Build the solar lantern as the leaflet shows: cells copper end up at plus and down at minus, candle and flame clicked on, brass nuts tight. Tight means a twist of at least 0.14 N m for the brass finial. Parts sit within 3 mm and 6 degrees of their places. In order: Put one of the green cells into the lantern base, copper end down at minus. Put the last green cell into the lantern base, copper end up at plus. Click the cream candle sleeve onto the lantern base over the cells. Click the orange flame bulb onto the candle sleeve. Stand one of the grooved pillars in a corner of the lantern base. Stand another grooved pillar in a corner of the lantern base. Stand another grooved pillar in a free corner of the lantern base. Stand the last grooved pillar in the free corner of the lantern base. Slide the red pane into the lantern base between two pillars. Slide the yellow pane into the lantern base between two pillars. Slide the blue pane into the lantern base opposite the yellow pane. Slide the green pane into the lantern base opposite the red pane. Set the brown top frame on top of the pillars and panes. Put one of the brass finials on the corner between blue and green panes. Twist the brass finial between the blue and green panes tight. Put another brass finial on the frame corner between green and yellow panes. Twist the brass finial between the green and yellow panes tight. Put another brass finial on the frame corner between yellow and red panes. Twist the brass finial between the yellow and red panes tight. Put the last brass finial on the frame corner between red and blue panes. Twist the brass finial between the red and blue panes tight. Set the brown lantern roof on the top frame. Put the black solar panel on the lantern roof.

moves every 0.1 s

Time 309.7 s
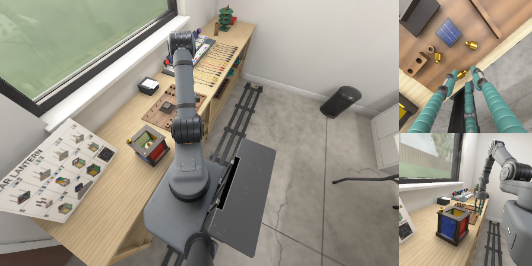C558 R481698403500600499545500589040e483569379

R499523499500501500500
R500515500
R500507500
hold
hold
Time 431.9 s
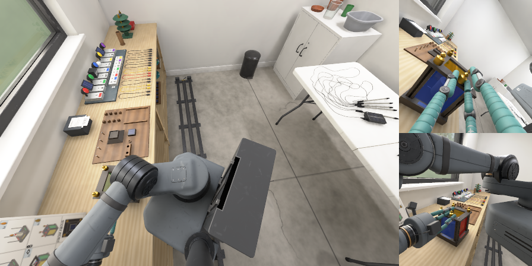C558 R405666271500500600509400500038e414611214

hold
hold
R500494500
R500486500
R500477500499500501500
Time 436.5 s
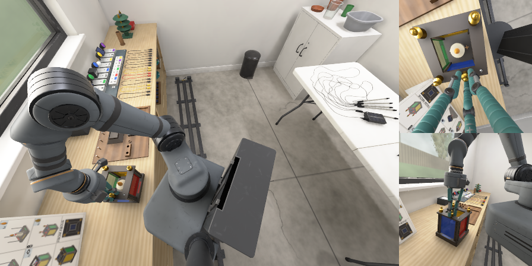C558 R405667272499600499586501550020e439548295

R509491501
R516495501
R521498501
R522500501
R515501501
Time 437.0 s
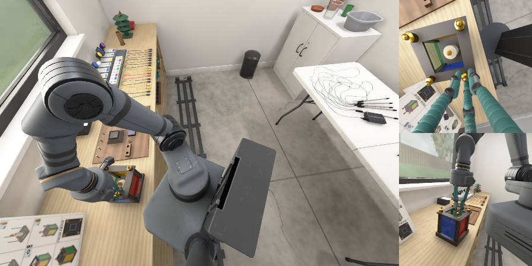C558 R413664273499600499586502551020e445545297

R508501501
hold
R501501500
R500502500
R500504500
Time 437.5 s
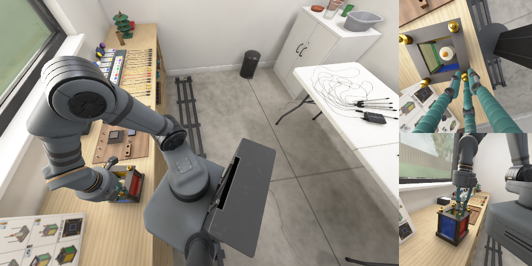C558 R416664273499600499586501551020e446545297

R500505500
R500505500
R500503500
hold
hold
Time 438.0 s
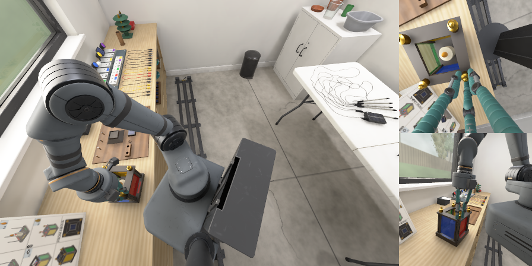C558 R416666273499600499586501550020e445546296

hold
R500502500500524500500e504505501
R500502500500549500500
R500502500500558501500
R500502501500559500500
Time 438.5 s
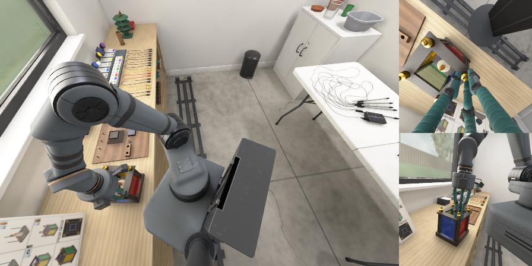C558 R416666273499600500599501484020e447547296

R500502501500559500500
R500502501500559501500
R500502501500559500500
R500502501500559500500
R500502501500559500500
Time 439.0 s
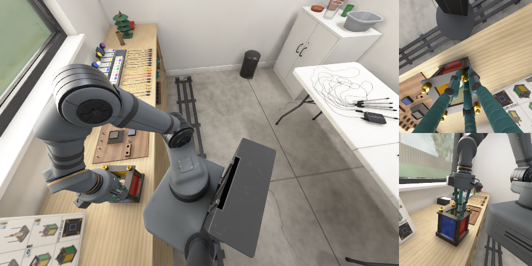C558 R416666273500600501531501405020e447548297

R500502501500559500500
R500502501501559500500
R500502501501560500500e505506500
R500502501500560500500
R501502501501559500500
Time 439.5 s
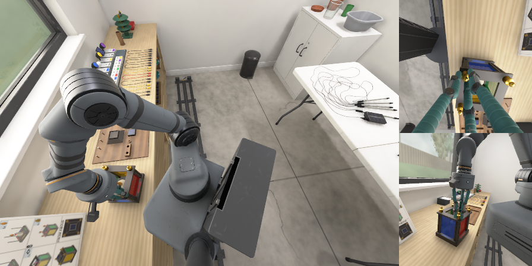C558 R415666273501600500428501430020e449551297

R501502501501559500500
R501502501501559500500
R501502501501559500500
R501502501500559500500
R501502501500559500500
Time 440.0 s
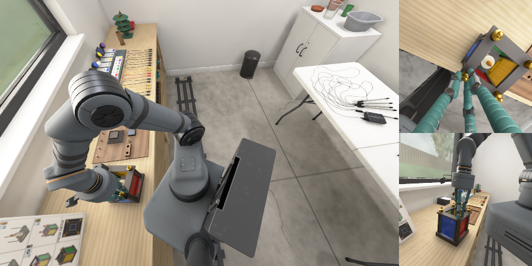C558 R416666273501600499402501522020e451552297

R501502501501555499500
R501502501501535499500
R501502501500513500500
hold
hold
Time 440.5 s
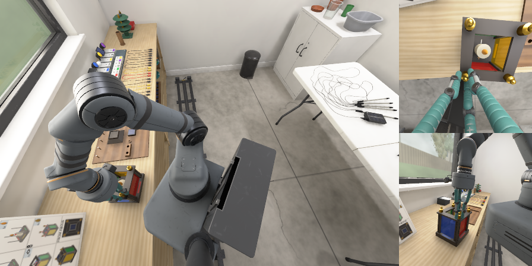C558 R416666273500600499427501568020e453553298

R501502501500500499511
hold
hold
hold
R500500500500496500500
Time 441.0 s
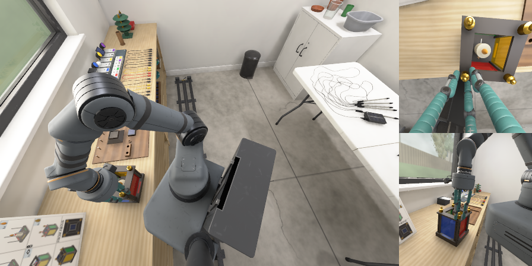C558 R416667273501600499426501568031e452553297

R500500500500476500500
R500500500500455500500
R499499500500445500500
R500500500500444500500
R500500500500444500500
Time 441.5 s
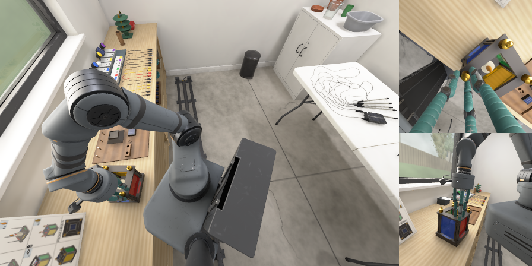C558 R416667273501600500401501487031e450552297

R500500500500443500500
R500500500500443500500
R500500500500443500500
R500499499500443500500
R500499500500443500500
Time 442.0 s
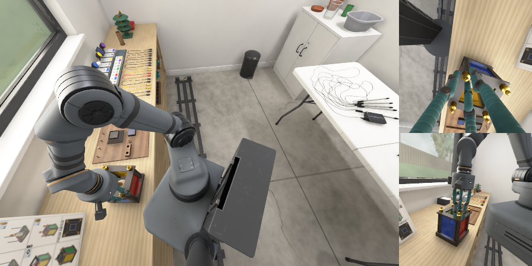C558 R416666273500600501465501406031e448549297

R500500500500444500500
R500500500500444500500
R500500500500443500500
R500500500500443500500
R500500500501443500500
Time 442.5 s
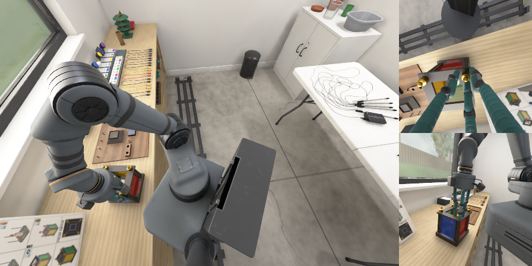C558 R416666273499600500557501418031e447547296

R499500500501443500500e501500500
R500500500500444500500
R501500500500444500500
R500499500500443500500
R499500500500443499500
